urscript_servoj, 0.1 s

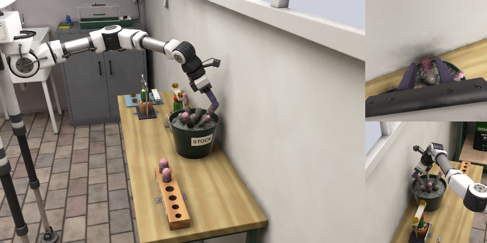R joints -16 100 96 71 102 66 -52, 944 -232 955, 51 -10 -85, -14 -99 3, 43. Torso joints 613. Camera 565 -1343 1455, 20 87 -45, 97 -22 0
servoj([-0.2726, 1.7495, 1.6776, 1.2332, 1.7732, 1.1449, -0.9117])
rq_move(156)
set_torso([0.613])

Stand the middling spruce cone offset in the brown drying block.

servoj([-0.2677, 1.7245, 1.6965, 1.2290, 1.7942, 1.1201, -0.9213])
